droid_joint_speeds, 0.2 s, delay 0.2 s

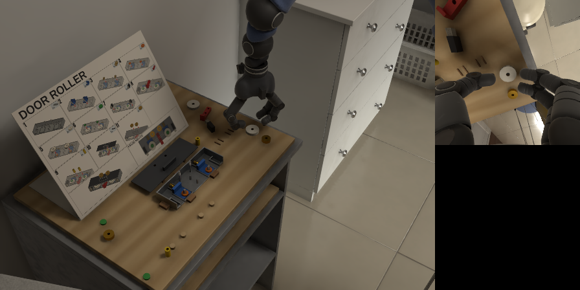R joints 23 133 -73 128 -35 9 -70, 199 -759 46, 1 0 -100, -97 23 -1, 42, tips 0 -33 159, 15 31 160, -15 31 160. Torso joints 625. Base. Camera 956 56 1023, -44 -57 -69, -79 61 0

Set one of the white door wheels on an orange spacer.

[-0.04, -0.10, -0.03, -0.04, 0.01, -0.04, -0.04, 0.72, 0.000, 0.000, 0.000, 0.000, 0.000, 0.000, 0.000, 0.000, 0.000, 0.000, 0.000, 0.000, 0.00]
